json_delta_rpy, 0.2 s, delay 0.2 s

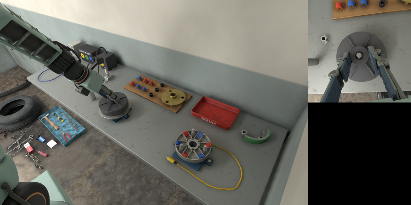R 415 296 93, 45 12 -89, 27 -96 1, 41. Camera 164 -288 588, 47 57 -68, 71 -70 -10

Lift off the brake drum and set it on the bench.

{"arm": {"position": {"x": -0.2, "y": -0.3, "z": 26.9}, "grip": 0.01}}
